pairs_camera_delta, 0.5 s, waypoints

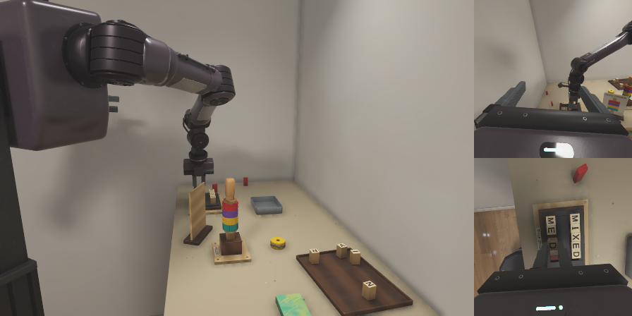R -146 118 1258, -3 90 43, 99 -4 14, 19. L -440 -195 1172, 95 0 30, 27 44 -85, 110. Base. Camera 475, 0 -97 -23

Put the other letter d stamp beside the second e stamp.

R: position x=-1 y=+8 z=+4 grip=-19 | L: position x=+0 y=+0 z=+0 rotation rx=+0.1 ry=+0.0 rz=+0.0 | base forward=+0 left=+0 turn_left=+0.0
